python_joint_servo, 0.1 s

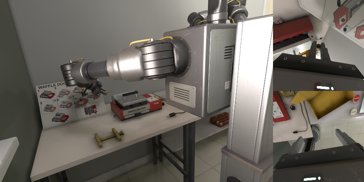R joints -39 137 52 117 -75 31 156, 450 -337 313, 0 0 -100, 0 -100 0, 110. L joints 82 36 -85 54 -49 33 6, 728 240 163, 30 -73 -62, 82 -13 56, 14. Torso joints 725. Base. Camera -311 540 452, 85 -45 -27, -49 -87 -9
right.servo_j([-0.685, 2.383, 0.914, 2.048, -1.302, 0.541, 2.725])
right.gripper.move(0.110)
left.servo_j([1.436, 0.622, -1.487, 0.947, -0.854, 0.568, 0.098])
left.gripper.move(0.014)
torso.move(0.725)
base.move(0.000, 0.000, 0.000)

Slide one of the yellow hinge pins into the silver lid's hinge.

right.servo_j([-0.686, 2.383, 0.913, 2.046, -1.302, 0.542, 2.724])
left.servo_j([1.383, 0.598, -1.494, 0.844, -0.834, 0.612, 0.108])
left.gripper.move(0.000)
